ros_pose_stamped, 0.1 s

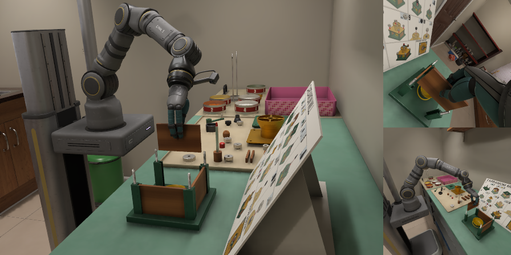R 459 -334 964, -2 -9 -100, -1 -100 9, 0, tips 13 34 104, 20 46 105, 6 46 105. Base. Camera 707 -1046 1203, -28 92 -29, 96 27 -6
pose: {position: {x: 0.4593, y: -0.3339, z: 0.9644}, orientation: {x: 0.999, y: -0.008, z: -0.012, w: 0.044}}
gripper: {position: 0.0000}
thumb: {thumb_x: 0.0126, thumb_y: 0.0345, thumb_z: 0.1041}
index: {index_x: 0.0199, index_y: 0.0463, index_z: 0.1050}
middle: {middle_x: 0.0055, middle_y: 0.0463, middle_z: 0.1055}
base: {forward: 0.0000, left: 0.0000, turn_left: 0.000}

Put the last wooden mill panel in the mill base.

pose: {position: {x: 0.4591, y: -0.3337, z: 0.9581}, orientation: {x: 0.999, y: -0.008, z: -0.012, w: 0.044}}
gripper: {position: 0.0005}
thumb: {thumb_x: 0.0186, thumb_y: 0.0726, thumb_z: 0.0781}
index: {index_x: 0.0158, index_y: 0.0263, index_z: 0.0937}
middle: {middle_x: 0.0030, middle_y: 0.0243, middle_z: 0.0905}
